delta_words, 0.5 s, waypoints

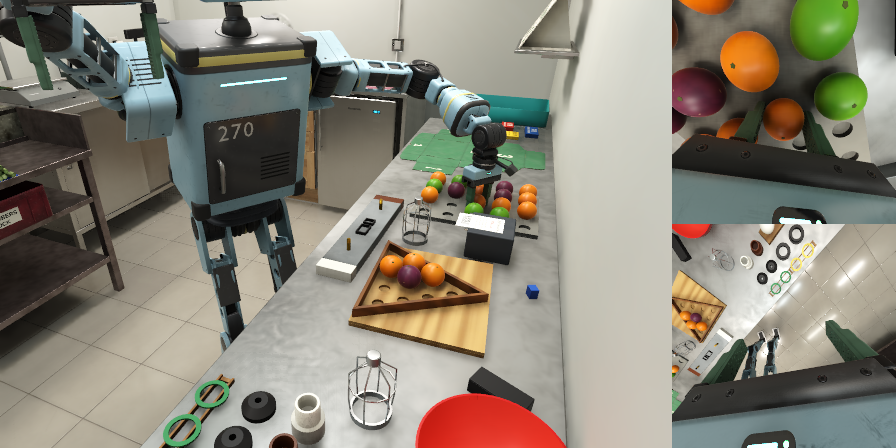R -273 91 545, 5 100 -7, -83 0 -56, 110. L 426 576 1207, -1 100 1, -87 0 -49, 51. Base. Camera 608, 0 47 88, 100 0 0

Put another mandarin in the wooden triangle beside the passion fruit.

R right 0 L left 6 up 63 near 13 cw 1 close 8 B500500500
